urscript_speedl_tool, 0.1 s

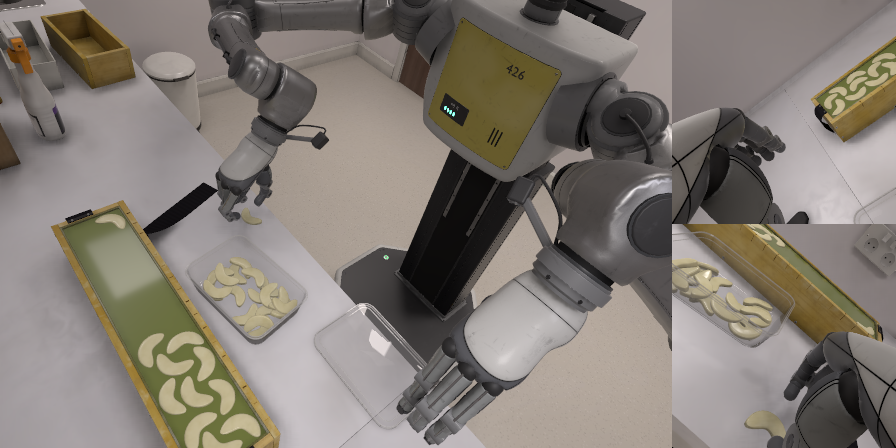R -83 608 564, 0 100 0, -67 0 -74, 24, tips 15 21 122, 17 76 123, 7 47 80, -10 44 71. L 185 423 187, 0 100 0, 77 0 64, 104, tips 9 10 133, 25 -112 135, 7 -113 135, -11 -113 131. Camera 632, 11 74 67, 99 -14 0

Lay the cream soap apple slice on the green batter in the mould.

speedl(in_tool([0.002, 0.004, 0.011, 0.00, 0.00, 0.00]), a=5) # right
rq_move(208) # right
set_thumb([0.005, 0.061, -0.010]) # right
set_index([0.013, -0.057, -0.018]) # right
set_middle([0.000, 0.000, 0.000]) # right
set_ring([0.000, 0.000, -0.011]) # right
speedl(in_tool([0.000, 0.000, 0.000, 0.00, 0.00, 0.00]), a=5) # left
rq_move(0) # left
set_thumb([0.000, 0.000, 0.000]) # left
set_index([0.000, 0.000, 0.000]) # left
set_middle([0.000, 0.000, 0.000]) # left
set_ring([0.000, 0.000, 0.000]) # left
